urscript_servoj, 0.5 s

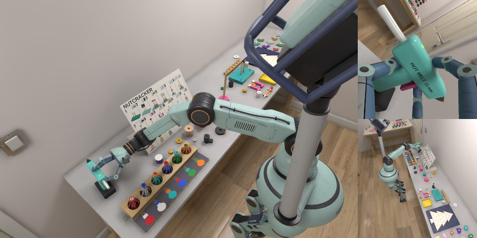R joints -25 66 62 107 58 -78, 597 520 133, 16 98 -14, 87 -7 50, 60, tips 0 -38 146, 31 18 146, -35 21 146. Torso joints 282. Base. Camera -55 686 970, 49 -53 -70, -77 -63 -6
servoj([-0.4337, 1.1528, 1.0735, 1.8732, 1.0171, -1.3576])
rq_move(147)
set_thumb([0.000, -0.038, 0.146])
set_index([0.031, 0.018, 0.146])
set_middle([-0.035, 0.021, 0.146])
set_torso([0.282])
set_base([0.000, 0.000, 0.0000])

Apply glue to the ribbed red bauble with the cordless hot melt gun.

servoj([-0.4358, 1.0934, 1.1113, 1.8611, 1.0158, -1.2951])
rq_move(177)
set_thumb([0.000, -0.030, 0.144])
set_index([0.022, 0.012, 0.143])
set_middle([-0.028, 0.016, 0.145])
set_base([0.000, 0.000, -0.0001])
